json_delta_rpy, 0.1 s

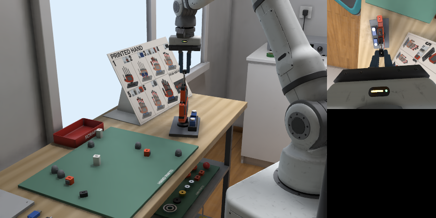R 645 -116 227, -1 0 -100, 73 68 -1, 13. Base. Camera -359 812 600, 72 -59 -36, -64 -77 0

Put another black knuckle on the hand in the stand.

{"arm": {"position": {"x": 0.8, "y": 0.1, "z": -2.2}, "grip": 0.00}}
